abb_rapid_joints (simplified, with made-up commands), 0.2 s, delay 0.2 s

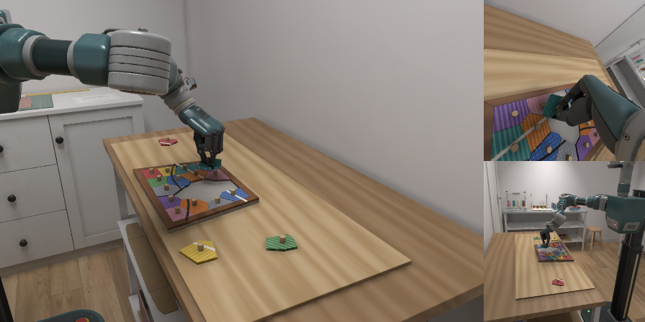R joints 89 47 -106 117 49 -93 121, 510 -181 88, 1 1 -100, 70 -72 0, 4, tips 15 29 125, 17 52 126, 6 44 70, -10 41 62, -22 39 56. Torso joints 678. Base. Camera 169 -1063 460, 41 83 -38, 90 -44 -1
MoveAbsJ [89.0,47.2,-106.3,117.3,48.6,-93.2,120.7], v10, fine, tool0;
g_MoveTo 3.7;
Set_thumb [14.7,29.1,124.8];
Set_index [16.5,52.0,125.7];
Set_middle [6.3,43.8,70.3];
Set_ring [-9.8,40.6,61.8];
Set_little [-21.6,39.2,56.3];
Set_torso [678.3];
Set_base [0.0,0.0,0.0];

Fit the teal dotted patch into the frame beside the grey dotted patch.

MoveAbsJ [84.8,53.5,-106.6,126.0,48.2,-101.4,134.2], v200, fine, tool0;
g_MoveTo 0.1;
Set_thumb [15.1,33.7,124.5];
Set_index [16.4,51.9,124.8];
Set_middle [6.3,43.8,70.4];
Set_ring [-9.9,40.6,61.5];
Set_little [-21.0,39.3,56.9];
